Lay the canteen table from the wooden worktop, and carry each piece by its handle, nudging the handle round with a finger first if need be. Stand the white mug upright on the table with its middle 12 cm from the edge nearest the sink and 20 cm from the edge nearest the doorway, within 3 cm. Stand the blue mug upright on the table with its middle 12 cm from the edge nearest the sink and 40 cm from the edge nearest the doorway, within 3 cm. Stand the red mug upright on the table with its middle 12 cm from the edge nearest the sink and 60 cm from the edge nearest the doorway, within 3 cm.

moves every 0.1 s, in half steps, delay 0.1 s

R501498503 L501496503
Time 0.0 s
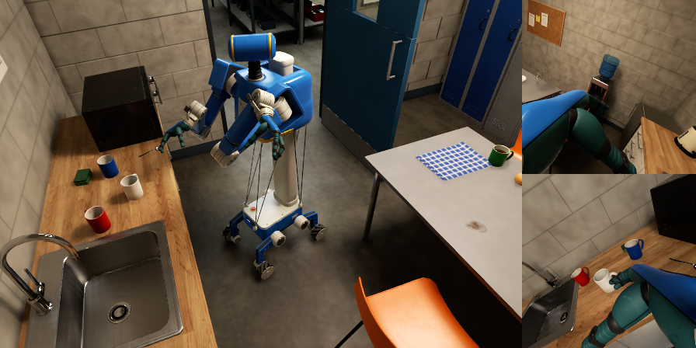C541 R381731575495540409404525516096t515488623i521606624m504606625e396769667 L489680493451546426416497554096t515512623i521394624m504394625e447726552

R501492503 L501492503
R501478503e500482500 L501478503e499484502
R501460503e500464500 L501460503e499466502
R501444503e499450497 L503444504e500450500
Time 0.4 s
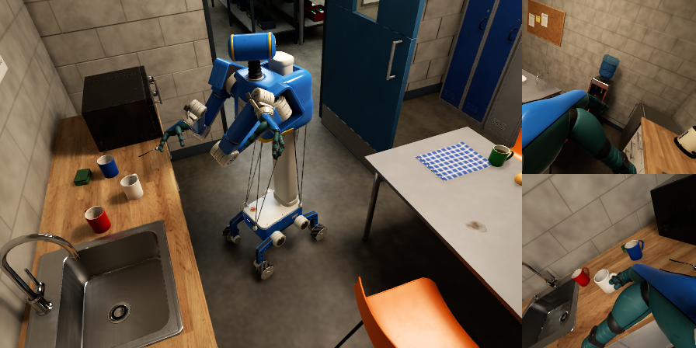C541 R381730575495540409404525516096t515488623i521606624m504606625e396768667 L489679493451547426416497554096t515512623i521394624m504394625e447725552

R503442504e497448494 L502440505e498446499
R503444504e498450495 L503444504e498450499
R501450503e499452497 L501450503e500454500
R499454502e502456501 L501454503e501460503
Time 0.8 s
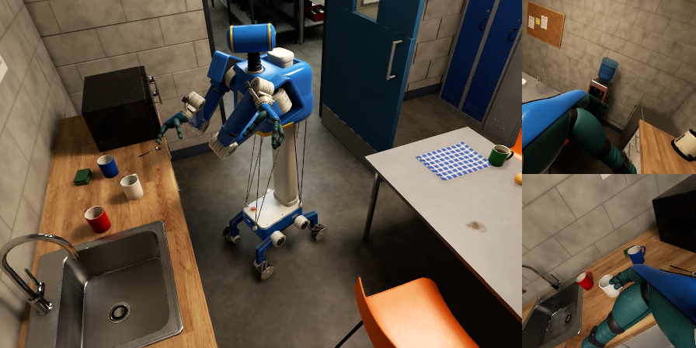C541 R381718575495540409404525516096t515488623i521606624m504606625e396758666 L489667493451547426416497554096t515512623i521394624m504394625e446714551

R502462501e502458508 L501462503e501468507
Re503474511
L503492504
hold
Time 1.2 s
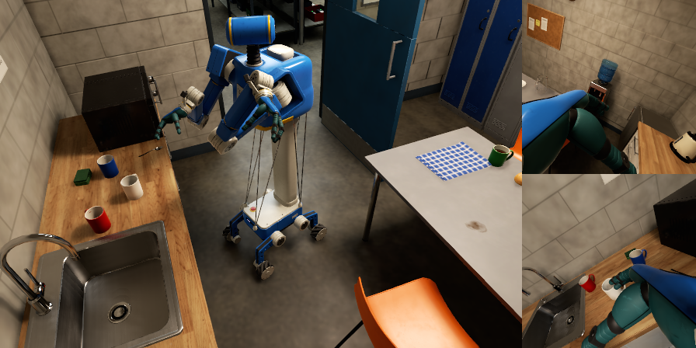C541 R382712575495540409404525516096t515488623i521606624m504606625e396750667 L489662493451547426416497554096t515512623i521394624m504394625e447707552

R499496502
hold
hold
L503494504
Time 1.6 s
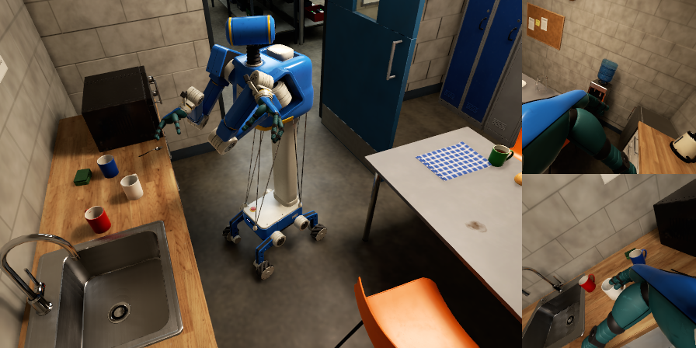C541 R381712574495540409404525516096t515488623i521606624m504606625e396750667 L489662493451547426416497554096t515512623i521394624m504394625e447707552

L503488499494498499500e506508497
L506476494488498498500e517518486
L505462487478496495500e533532477
L505446482468496492500e549540468
